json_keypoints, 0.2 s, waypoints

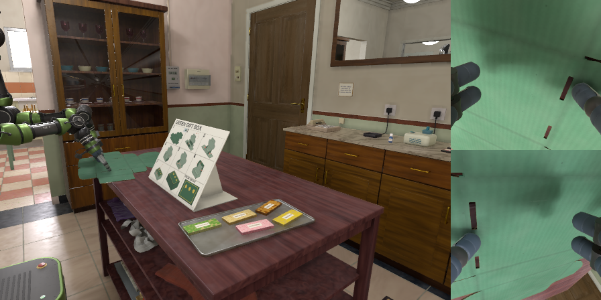R 482 -65 35, 43 37 -82, -20 93 32, 80, tips 0 -49 146, 12 48 147, -12 48 147. L 485 101 38, 20 -36 -91, 6 93 -35, 80, tips 0 50 146, 12 -47 147, -12 -47 147. Base. Camera 252 -1503 431, 54 81 -24, 84 -55 1
{"right": {"points": [430.6, -110.2, 133.9, 491.6, -111.8, 19.1, 472.0, -19.0, 50.9], "thumb": [0.0, -49.2, 145.7], "index": [11.5, 47.9, 146.7], "middle": [-11.5, 47.9, 146.7]}, "left": {"points": [461.5, 143.5, 147.5, 487.9, 147.6, 20.3, 481.9, 54.0, 55.5], "thumb": [0.0, 50.0, 145.8], "index": [11.5, -47.4, 146.8], "middle": [-11.5, -47.4, 146.8]}, "base": [0.0, 0.0, 0.000]}

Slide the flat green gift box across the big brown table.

{"right": {"points": [428.8, -110.7, 133.4, 487.4, -108.6, 18.3, 469.5, -20.5, 50.4], "thumb": [0.0, -50.3, 145.7], "index": [11.5, 39.9, 140.7], "middle": [-11.5, 39.9, 140.7]}, "left": {"points": [459.2, 144.8, 145.4, 483.6, 142.5, 19.3, 479.0, 57.4, 53.3], "thumb": [0.0, 43.0, 142.8], "index": [11.5, -39.4, 140.8], "middle": [-11.5, -39.4, 140.8]}}
